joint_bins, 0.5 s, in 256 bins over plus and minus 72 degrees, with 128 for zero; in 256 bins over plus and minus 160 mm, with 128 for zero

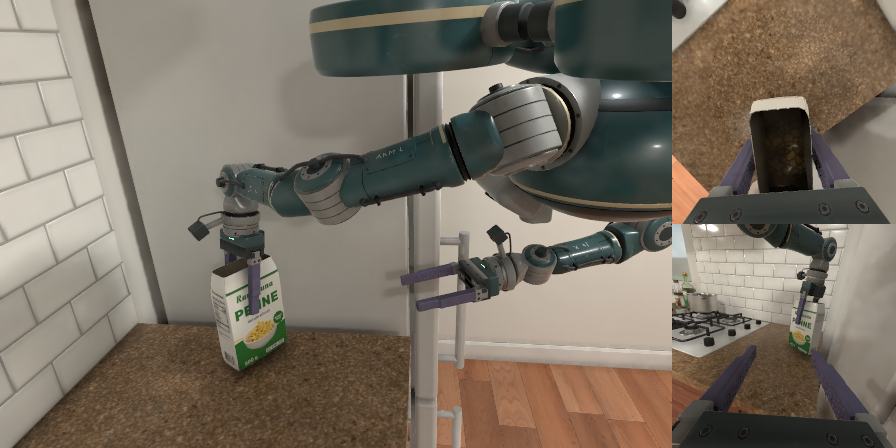R joints -3 13 -65 98 -113 -1 -65, 208 170 146, 43 90 -9, 90 -43 0, 80. L joints 62 39 -49 41 51 -89 -83, 412 413 129, -3 15 -99, 98 22 0, 55. Torso joints 742. Camera -292 653 555, 78 -51 -37, -57 -82 -7

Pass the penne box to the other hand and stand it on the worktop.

128 128 128 128 128 128 128 255 127 126 128 124 127 132 127 163 128
